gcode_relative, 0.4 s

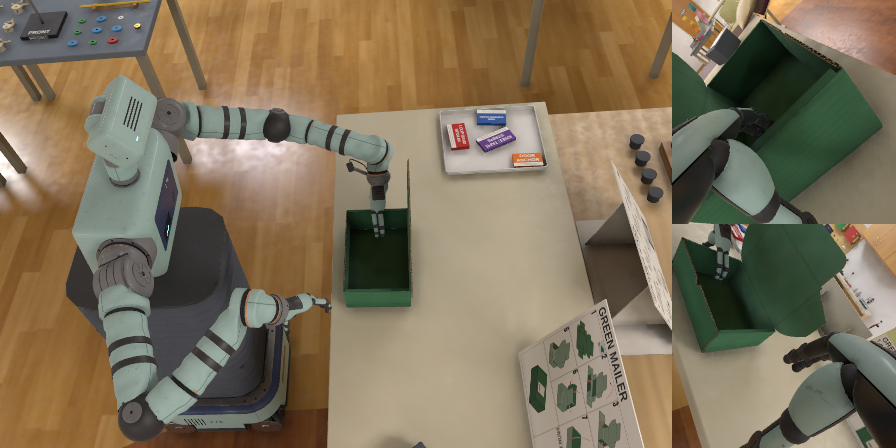R 440 -262 224, 6 3 -100, 88 47 7, 81, tips 13 -10 103, 18 89 104, 3 90 105. L 602 142 39, 0 0 -100, -5 100 0, 81, tips 13 15 100, 18 -102 95, 3 -97 99. Base. Camera 660 -950 1519, -10 59 -80, 99 2 -11

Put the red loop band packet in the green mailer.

T2 G91 G1 X-0.2 Y0.1 Z4.7
T2 M100 (thumb) 0.2 1.5 -0.8
T2 M100 (index) 0.2 2.0 1.3
T2 M100 (middle) -0.1 1.8 1.9
